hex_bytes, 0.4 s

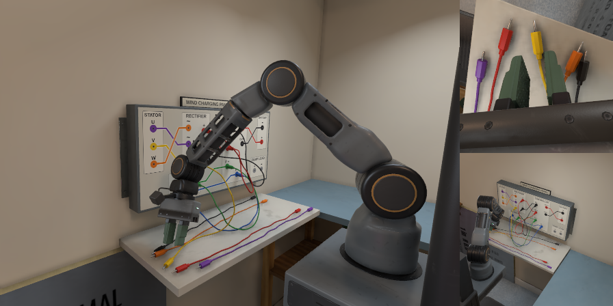R -135 322 617, -12 91 -40, -96 0 27, 21. Base. Camera 378, 0 15 99, 100 -3 0

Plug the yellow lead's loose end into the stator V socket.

80981D9437EC801832C7A800800800
